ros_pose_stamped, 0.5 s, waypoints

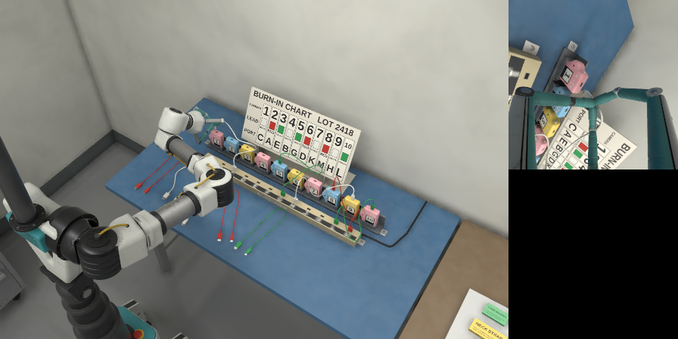R 796 42 914, 74 -1 -67, 67 1 74, 0, tips 0 -3 165, 7 3 167, -7 3 167. Base. Camera -272 -955 2300, 52 40 -75, 57 -82 -4
pose: {position: {x: 0.7965, y: 0.0424, z: 0.9143}, orientation: {x: 0.644, y: 0.649, z: 0.283, w: 0.291}}
gripper: {position: 0.0000}
thumb: {thumb_x: 0.0000, thumb_y: -0.0032, thumb_z: 0.1648}
index: {index_x: 0.0068, index_y: 0.0031, index_z: 0.1675}
middle: {middle_x: -0.0074, middle_y: 0.0032, middle_z: 0.1674}
base: {forward: 0.0000, left: 0.0000, turn_left: 0.000}

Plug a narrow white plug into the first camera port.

pose: {position: {x: 0.8097, y: 0.0444, z: 0.8992}, orientation: {x: 0.639, y: 0.649, z: 0.291, w: 0.294}}
thumb: {thumb_x: 0.0000, thumb_y: 0.0018, thumb_z: 0.1618}
index: {index_x: -0.0039, index_y: -0.0023, index_z: 0.1608}
middle: {middle_x: 0.0033, middle_y: -0.0020, middle_z: 0.1607}
base: {forward: 0.0000, left: 0.0001, turn_left: 0.000}
